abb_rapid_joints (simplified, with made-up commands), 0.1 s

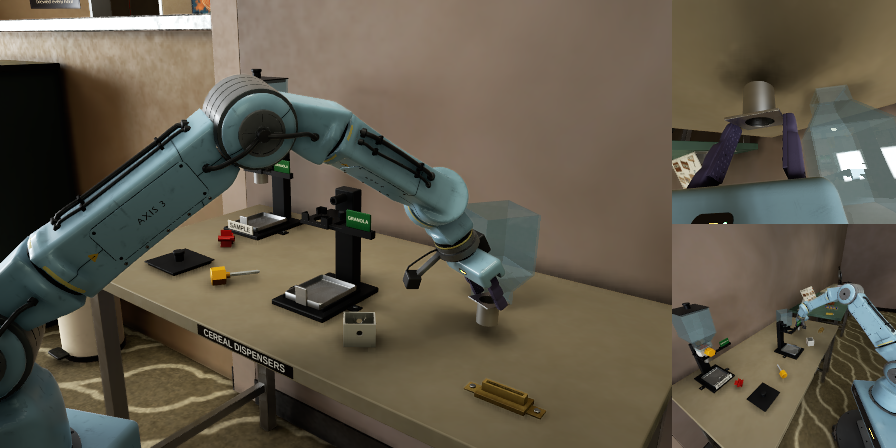R joints 58 48 12 75 -26 33 4, 511 -555 792, 32 -38 -87, 78 63 1, 50. Torso joints 342. Base. Camera -435 -568 1202, 92 25 -31, 27 -96 0
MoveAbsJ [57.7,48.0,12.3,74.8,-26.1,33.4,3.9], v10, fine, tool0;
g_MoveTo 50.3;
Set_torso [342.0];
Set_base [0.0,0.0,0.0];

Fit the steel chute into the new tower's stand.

MoveAbsJ [62.2,43.6,16.9,78.7,-24.8,33.0,-1.4], v200, fine, tool0;
g_MoveTo 41.1;
Set_base [0.0,0.1,0.0];
